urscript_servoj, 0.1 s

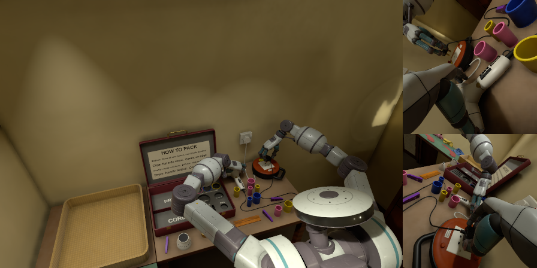R joints 121 40 -75 67 115 -82 -65, 878 -215 138, 2 1 -100, -1 100 1, 41, tips 21 29 153, 31 89 155, 6 92 154. L joints 130 35 -104 84 108 -37 -59, 902 41 42, 43 0 -90, 1 100 1, 119, tips 21 26 145, 30 -140 147, 6 -141 148. Torso joints 276. Base. Camera -261 557 1249, 80 -21 -57, -27 -96 -3
servoj([2.1132, 0.6950, -1.3108, 1.1693, 2.0071, -1.4241, -1.1280]) # right
rq_move(167) # right
set_thumb([0.021, 0.029, 0.153]) # right
set_index([0.031, 0.089, 0.155]) # right
set_middle([0.006, 0.092, 0.154]) # right
servoj([2.2613, 0.6068, -1.8077, 1.4624, 1.8908, -0.6404, -1.0336]) # left
rq_move(0) # left
set_thumb([0.021, 0.026, 0.145]) # left
set_index([0.030, -0.140, 0.147]) # left
set_middle([0.006, -0.141, 0.148]) # left
set_torso([0.276])
set_base([0.000, 0.000, 0.0000])

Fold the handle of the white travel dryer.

servoj([2.1132, 0.6957, -1.3105, 1.1701, 2.0074, -1.4243, -1.1279]) # right
rq_move(198) # right
set_thumb([0.026, 0.073, 0.136]) # right
set_index([0.029, 0.059, 0.145]) # right
set_middle([0.006, 0.077, 0.150]) # right
servoj([2.2523, 0.5988, -1.8055, 1.4531, 1.8843, -0.6351, -1.0345]) # left
set_thumb([0.021, 0.027, 0.144]) # left
set_index([0.030, -0.141, 0.147]) # left
set_middle([0.006, -0.142, 0.148]) # left
set_base([0.000, 0.000, -0.0001])
